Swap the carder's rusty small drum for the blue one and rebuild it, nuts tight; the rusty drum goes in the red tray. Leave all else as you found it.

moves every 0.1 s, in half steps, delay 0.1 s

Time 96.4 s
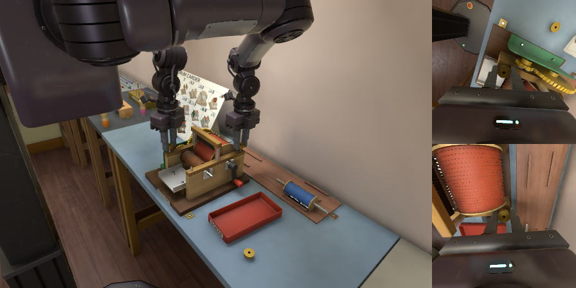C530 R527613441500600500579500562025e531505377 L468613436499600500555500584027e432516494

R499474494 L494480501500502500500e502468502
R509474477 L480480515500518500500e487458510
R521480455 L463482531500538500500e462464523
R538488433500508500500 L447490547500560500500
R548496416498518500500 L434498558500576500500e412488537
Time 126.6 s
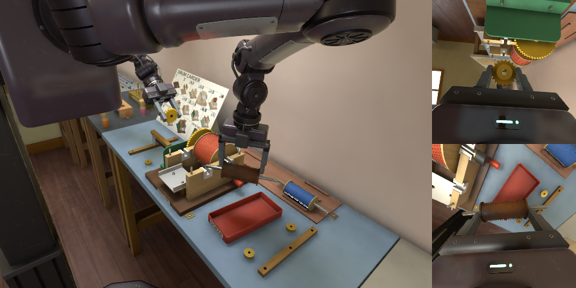C530 R525604396499600499597500475101e538500332 L468595457551557436579500562047e366515499

R518542486500464500500
R513544488500464500500e502530500
R507546493502464500500e502534502
R501546494502468500500
R500540498500480500500
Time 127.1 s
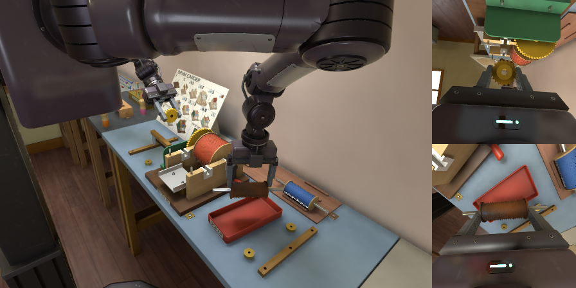C530 R530616392500600499599500510101e539507330 L468595457551557436579500562047e366515499

R498530498500490500500
R498514498
hold
hold
hold
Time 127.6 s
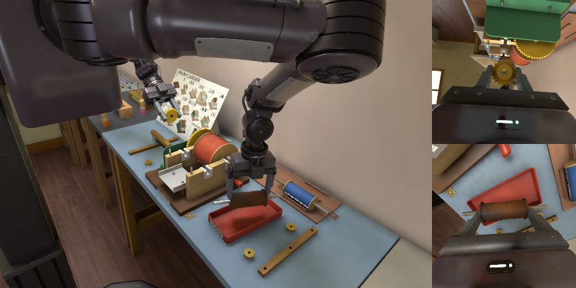C530 R530623392500600500598500520101e539511332 L468595457551557436579500562047e366515499

hold
hold
R498498500
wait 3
R498512500
R498528502
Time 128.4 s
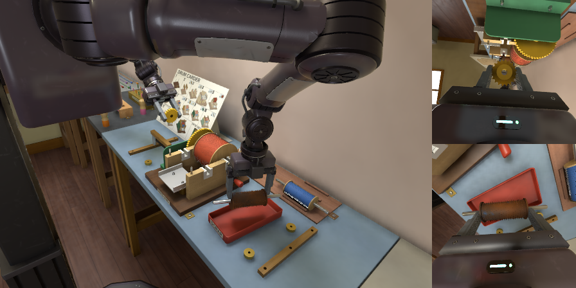C530 R530623392500600500598500520101e539511332 L468595457551557436579500562047e366515499

R498544502
R500550500e497542510
R500542498e497538506
R498524496e497524506
R498510498e499510506
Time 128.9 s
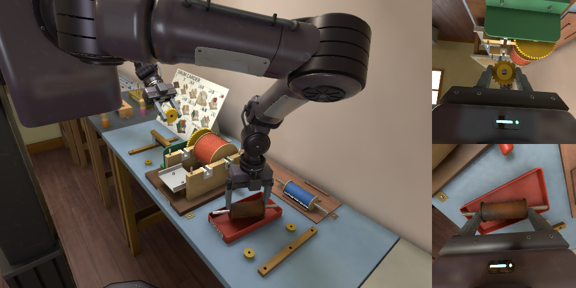C530 R530635393500600499598500520101e539518335 L468595457551557436579500562047e366515499

R500502498500500500510
hold
hold
hold
hold
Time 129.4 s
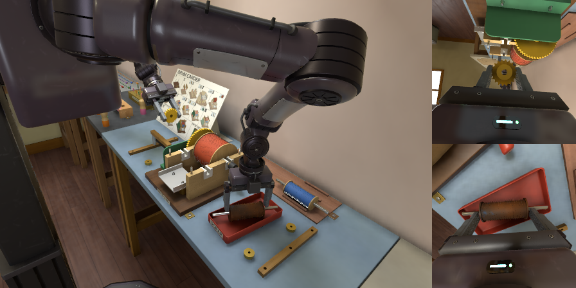C530 R530636393500600499598500520110e538520336 L468595457551557436579500562047e366515499

hold
hold
hold
hold
R500486498
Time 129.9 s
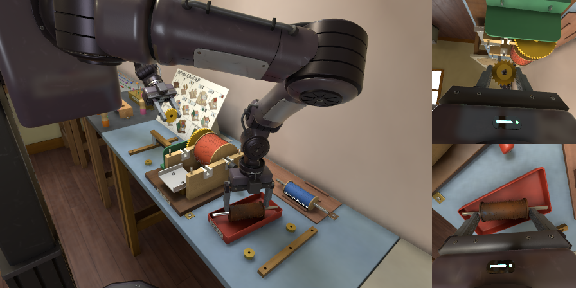C530 R530636393500600499598500520110e539519336 L468595457551557436579500562047e366515499

R500468498502502500500
R506448503503516496500
R519436508505530493500
R542448515507542493500
R565468524509548493500
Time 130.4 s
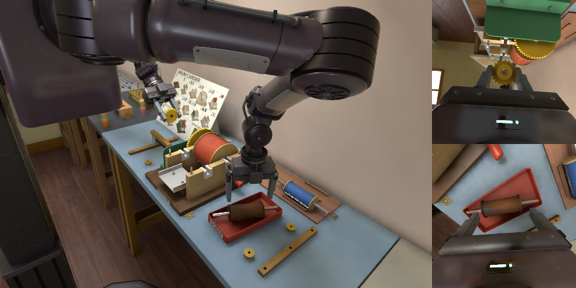C530 R532626394503600502600497509110e539515331 L468595457551557436579500562047e366515499

R580486531509550493500
R587498534511552495500
R587504534513552494500
R584504532513552494500e501512526
R582504532513550494500e502510532
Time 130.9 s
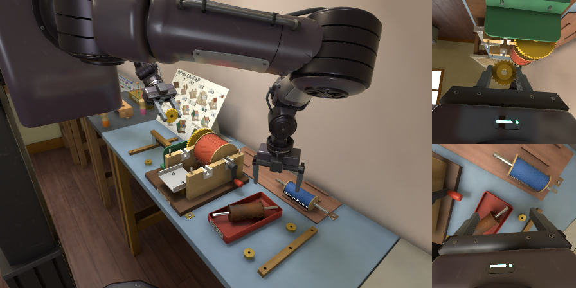C530 R554622403511599508591493460110e539516332 L468595457551557436579500562047e366515499

R576504529515550494500
R559502521516550496500
R538498514516544496500
R517500506510526497500
hold
